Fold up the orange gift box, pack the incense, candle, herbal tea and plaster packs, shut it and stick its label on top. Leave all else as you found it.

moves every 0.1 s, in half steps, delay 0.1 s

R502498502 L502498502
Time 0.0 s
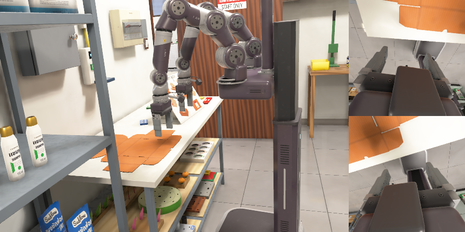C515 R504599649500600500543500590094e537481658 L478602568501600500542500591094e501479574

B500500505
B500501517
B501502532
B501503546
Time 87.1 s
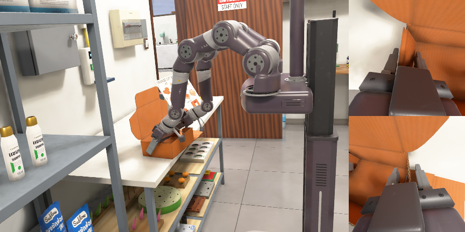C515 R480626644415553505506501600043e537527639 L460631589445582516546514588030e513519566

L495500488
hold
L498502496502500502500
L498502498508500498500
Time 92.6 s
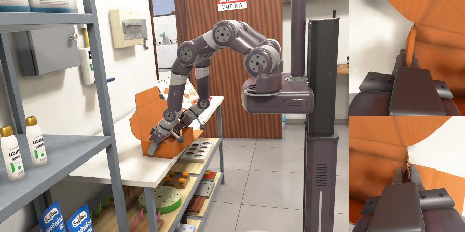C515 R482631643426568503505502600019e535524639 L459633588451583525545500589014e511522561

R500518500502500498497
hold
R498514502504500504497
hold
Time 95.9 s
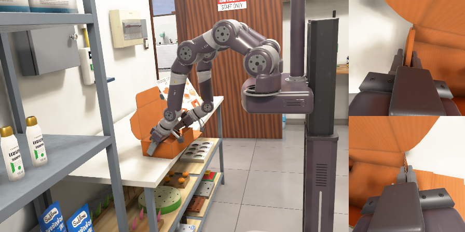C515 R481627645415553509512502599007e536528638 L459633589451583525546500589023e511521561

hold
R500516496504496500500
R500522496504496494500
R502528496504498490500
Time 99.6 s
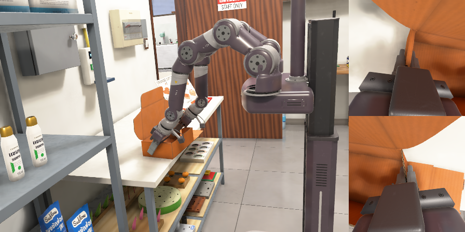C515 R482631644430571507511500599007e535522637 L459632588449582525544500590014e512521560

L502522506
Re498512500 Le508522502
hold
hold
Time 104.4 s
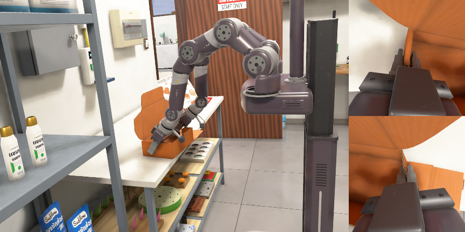C515 R482631645431572507511501599007e535522637 L460632589449582526544500590022e514521560

hold
hold
hold
L502498498
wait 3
L502500496500500502492
L500500496
L500498496
L500498498500500500497
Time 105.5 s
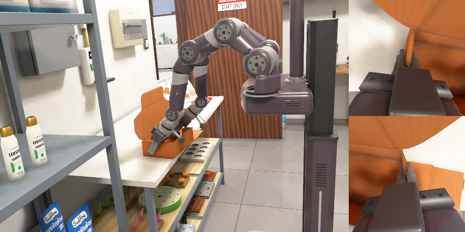C515 R482631645431572507511500599007e535522637 L460632588448582526544500590015e514521560

hold
L500500498500500500493
hold
hold
L502504498500502500508
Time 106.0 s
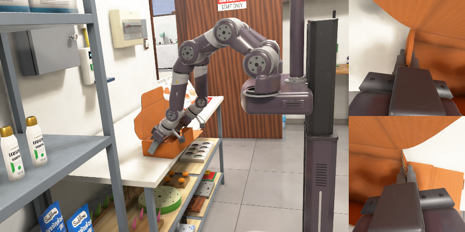C515 R482631645431572507511500599007e535522637 L460632588448582525544500590013e513521560

L502508498
L502512498
L500516498500500500508
L500520496500500500508
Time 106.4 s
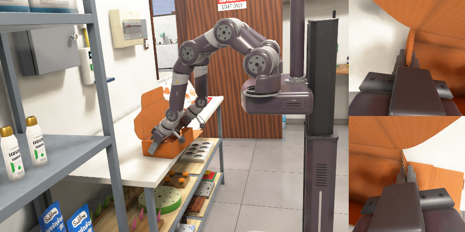C515 R482631645431572507511500599007e535522637 L460632588448582525544500590014e513521560

L500522496
L500524496500502500508
L500528496
hold
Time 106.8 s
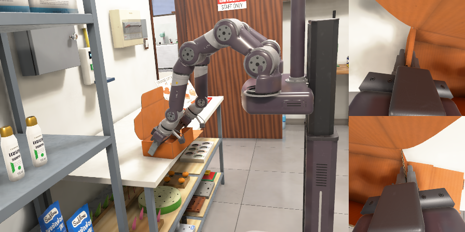C515 R482631645431572507511500599007e535522637 L460633588449583525544500590014e513522560

hold
hold
hold
R502502500500500502531
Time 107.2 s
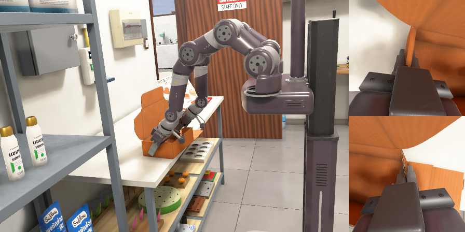C515 R482631645431572507511500599007e535522637 L460633588450583524544500590014e513522560

R502500500500500502536
R500496498
R500492498500500502509
R502484498
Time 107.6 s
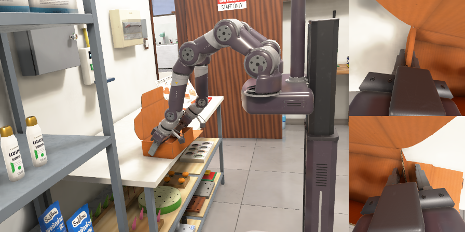C515 R483631645430572507511501599043e535522637 L460633588450583524544500590014e513522560

R506478498500500500500
R510472498
R514468497
R514466497498496498500
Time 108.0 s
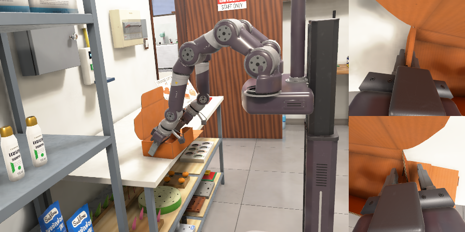C515 R485627644430571507511501599052e536517637 L460634588450583524544500590014e513522560

R514464495496490498500
R514466497492478500500
R514468497490466502500
R516470501490458504500
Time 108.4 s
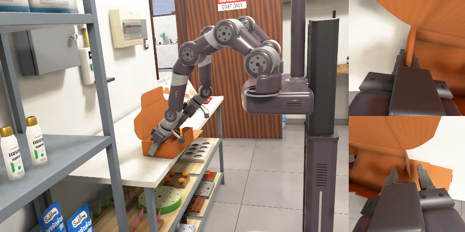C515 R489619644430572502505503600052e540509641 L460634588451584524544500590014e512522560

R518474505490456504500
R518478507494454502500
R520484509498452500500
R519494511504448500500
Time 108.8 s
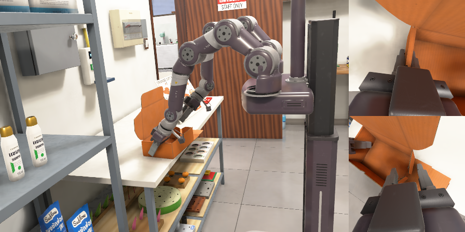C515 R493613645432569476475509596052e545505653 L460634588451584524544500590014e512522560

R517502511508442498500
R512514507514438495500
R510526506520434493500
R506534504524436491500
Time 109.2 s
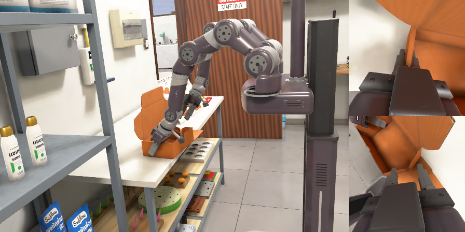C515 R497612647447571453438505578052e546506660 L460634588451584524544500590014e513522560

R502538504524446491500
R496536502516468495500
R494532500
R492538490
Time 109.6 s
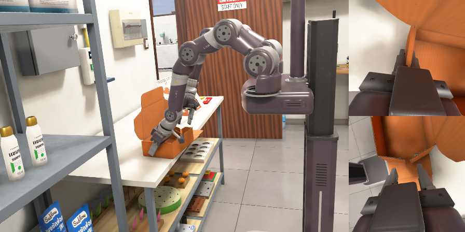C515 R498620648474581448410499544052e540513659 L460634588451584524544500590014e513522560

R487544479500500500500
R478532465
R472514453500500500503
R472506447
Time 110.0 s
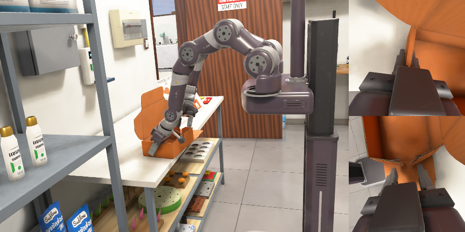C515 R496628645475582448410500543052e537520657 L460634588451584524544500590014e513522560

R470504447502502500507
R472504453
R474504459500500500532
R476504465
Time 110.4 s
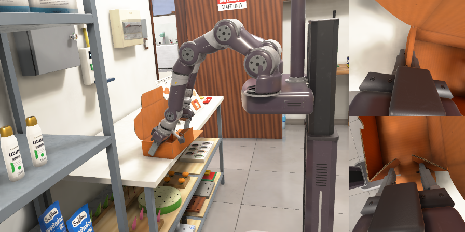C515 R490629633475582449410500544062e533521650 L460634588451584524544500590014e513522560

R481502473
R489502484
R496498494500500500490
R504482510500500500490
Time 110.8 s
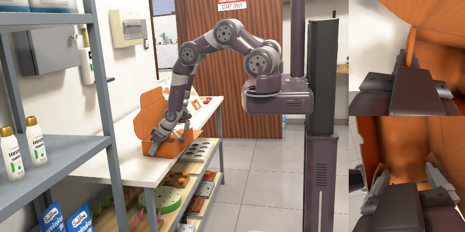C515 R486630628475582448410500543094e531522646 L460634588451584524544500590014e513522560

R511462524500500500490
R516442535500500500490
R526436543498504500469
R546454546494524506500
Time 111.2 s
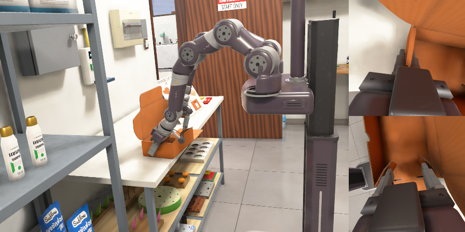C515 R489622632474582449410499544073e533515648 L460634588451584524544500590014e512522559

R570480547491546512460
R590508546487556515460
R600528544487558517478
R604536543489560517500
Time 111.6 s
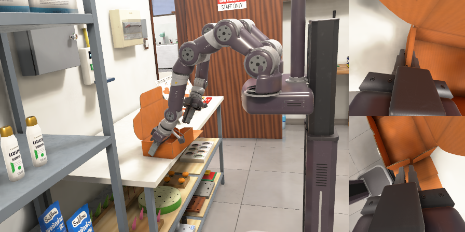C515 R503617643453575454427496568012e546507658 L460634588451584524544500590014e512522560

R602538544489560515500
R586550538489560515500
R559562531489556515500
R525570519491544512500
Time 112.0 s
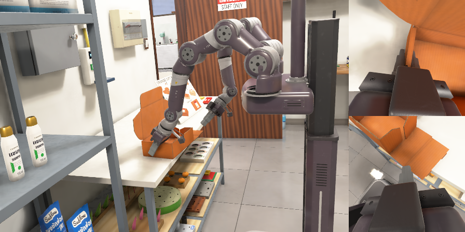C515 R525626653428564475465497594000e565520672 L460634588451584524544500590014e512522560

R496568506494532508500
R490544498
R494514496500506500500
hold
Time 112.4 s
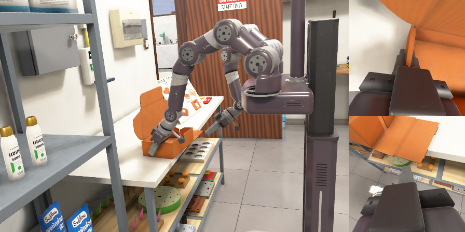C515 R528639656419558490488500599000e568538673 L460634588451584524544500590014e512522559

hold
hold
hold
R496500498
R492502498
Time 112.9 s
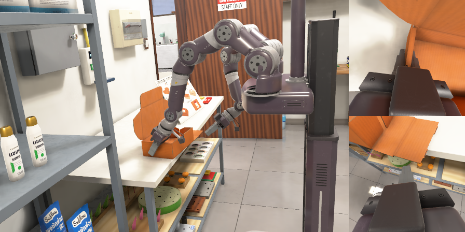C515 R528639656419558491490500599000e568538673 L460634588451584524544500590014e512522560

hold
R494500498
hold
hold
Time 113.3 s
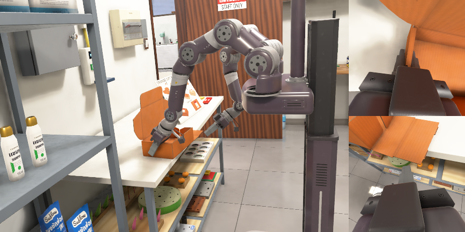C515 R527639656419558491490500599000e567538672 L460634588451584524544500590014e512522559

R480512499 L498516498502500506490
R464526498 L498512500
R460528496 L498510500
R462526496
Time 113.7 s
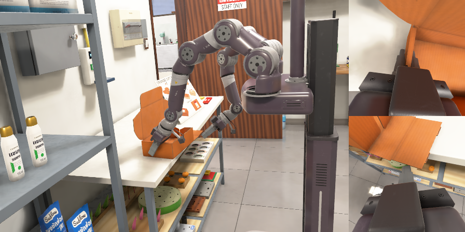C515 R522643655419558491489500599000e564541671 L460634588451584524544500590013e513522560

R466524496
R472516495
R484490497
R498464498
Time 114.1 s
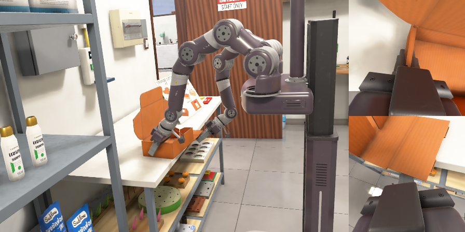C515 R515647655419558491489500599000e557545666 L460634588451584524544500590013e513522560

R502448498500502500500
R500442498
R500436498500502500500
R498428496500504500500
